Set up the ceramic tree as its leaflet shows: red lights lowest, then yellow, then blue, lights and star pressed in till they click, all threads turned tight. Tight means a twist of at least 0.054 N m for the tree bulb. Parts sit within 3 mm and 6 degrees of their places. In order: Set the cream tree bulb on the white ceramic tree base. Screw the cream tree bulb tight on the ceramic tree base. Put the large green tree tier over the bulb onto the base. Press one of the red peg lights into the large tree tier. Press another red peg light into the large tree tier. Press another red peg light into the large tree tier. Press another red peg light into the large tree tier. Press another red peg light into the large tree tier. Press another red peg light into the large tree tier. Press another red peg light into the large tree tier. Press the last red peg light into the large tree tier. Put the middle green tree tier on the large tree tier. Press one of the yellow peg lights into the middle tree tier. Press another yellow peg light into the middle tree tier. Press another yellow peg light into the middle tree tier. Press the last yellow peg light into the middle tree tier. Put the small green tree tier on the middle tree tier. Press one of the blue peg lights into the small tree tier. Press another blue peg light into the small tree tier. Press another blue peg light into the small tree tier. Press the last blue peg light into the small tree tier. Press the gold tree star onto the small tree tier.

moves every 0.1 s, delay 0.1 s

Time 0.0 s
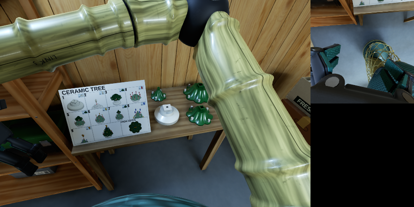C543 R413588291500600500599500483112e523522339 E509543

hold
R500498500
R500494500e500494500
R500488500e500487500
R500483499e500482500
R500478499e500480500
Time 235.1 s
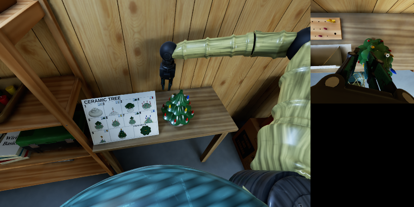C550 R514646410502599510599499486024e621559361 E481549

R451520512497496501500
R452520511497495501500
R451519510498495501500
R451520509498495501500
R452521509498495501500
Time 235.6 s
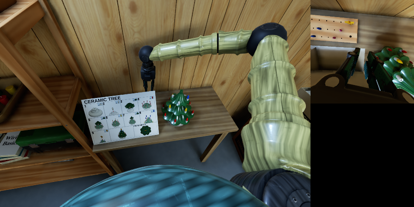C550 R487657417501600504600499495024e594563375 E481549

R452522508498495500500
R453523506499496500500e453520512
R453524504500496501500e456520509
R454526501500496501500e455520507
R454527499501496500500
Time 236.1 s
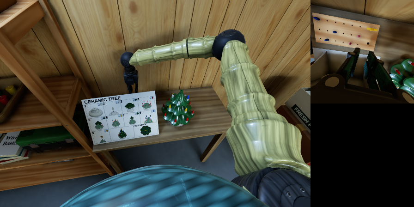C550 R461669421501600499600499504024e567572383 E481549

R454528497501496500500
R454528496501496501500
R456528496501497501500
R456528497501497501500
R459527496501497500500
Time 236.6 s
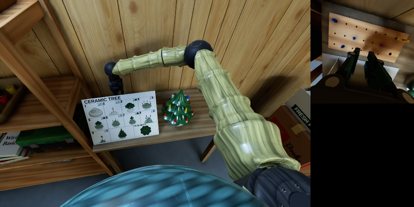C550 R436684419501600499599500511024e541583384 E481549

R464523496501497500500
R473517498
R482512499501498501500
R492506500
hold
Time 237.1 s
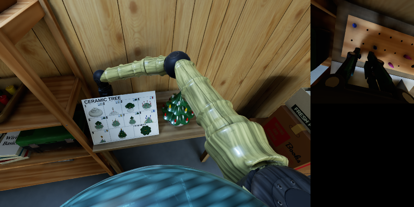C549 R418695418500600499599500516024e523592381 E481549

hold
hold
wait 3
R500500500
hold
hold
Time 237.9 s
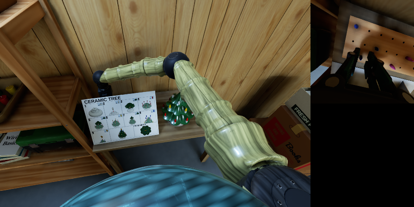C550 R418696418500600500599500516024e522593381 E481549

R500510500
R500519501
R500521500
R500515501501501500500
R500508500
